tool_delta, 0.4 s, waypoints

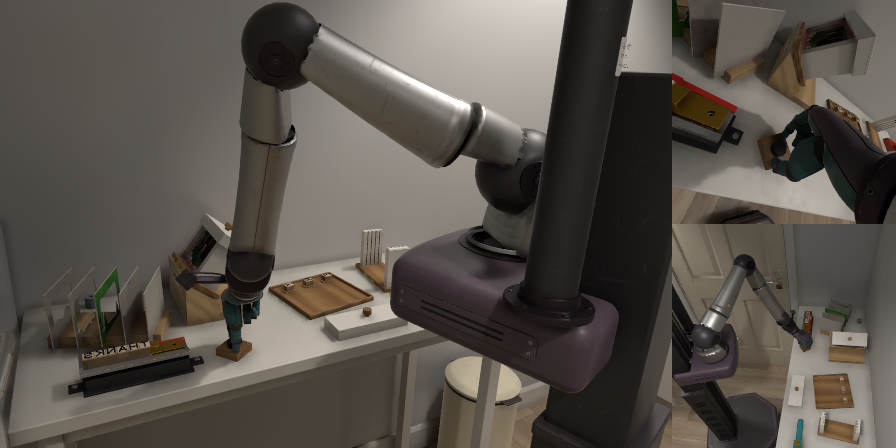R -179 503 867, 0 100 0, -33 0 94, 21, tips 15 22 124, 15 72 125, 6 44 74, -10 40 66, -21 38 59. Base. Camera 533, 1 29 96, 100 -4 0

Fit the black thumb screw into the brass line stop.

R500500500500500500494t500504500i500495500m500500500r500500500l500500500 B500500500
